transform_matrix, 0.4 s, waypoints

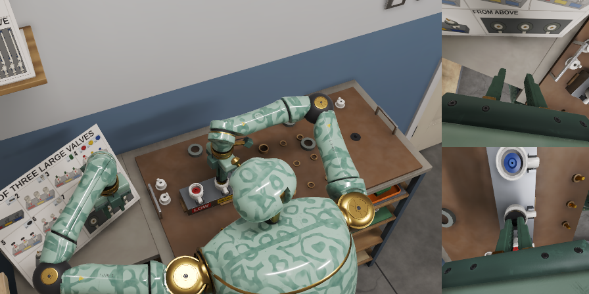R 457 -6 109, 0 1 -100, -99 -16 0, 9. L 443 344 146, 0 0 -100, 22 -98 0, 35. Base. Camera -355 362 1348, 58 -26 -78, -40 -92 1
right matrix: 0.161 -0.987 0.001 0.457 -0.987 -0.161 0.006 -0.006 -0.006 -0.002 -1.000 0.109; gripper: 0.009
left matrix: 0.976 0.217 0.004 0.443 0.217 -0.976 0.003 0.344 0.005 -0.002 -1.000 0.146; gripper: 0.035
base: 0.000 0.000 0.000

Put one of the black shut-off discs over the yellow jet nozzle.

right matrix: 0.162 -0.987 0.001 0.457 -0.987 -0.162 0.006 -0.005 -0.006 -0.002 -1.000 0.101; gripper: 0.000
left matrix: 0.976 0.217 0.004 0.443 0.217 -0.976 0.004 0.344 0.005 -0.003 -1.000 0.147
